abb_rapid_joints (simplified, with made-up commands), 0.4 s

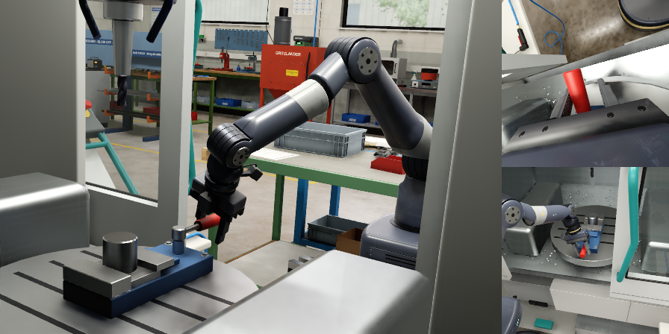R joints -65 56 60 -27 71 167, 380 469 60, 35 -25 -90, -93 -2 -36, 48. Torso joints 551. Camera -326 1412 448, 53 -82 -20, -83 -55 6
MoveAbsJ [-65.2,55.9,59.9,-26.6,71.0,167.1], v10, fine, tool0;
g_MoveTo 47.7;
Set_torso [551.4];

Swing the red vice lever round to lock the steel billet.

MoveAbsJ [-66.1,53.3,59.8,-26.1,73.7,166.6], v80, fine, tool0;
g_MoveTo 69.8;
